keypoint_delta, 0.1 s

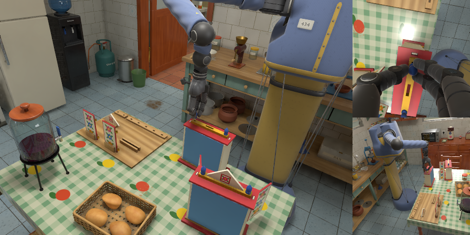R 122 592 953, 0 100 -1, 51 1 86, 5, tips 0 -15 176, 15 13 178, -15 13 178. Base. Camera 880, 3 55 84, 100 -6 0

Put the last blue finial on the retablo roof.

R500506501504499502498499494t500504499i500497499m500495499
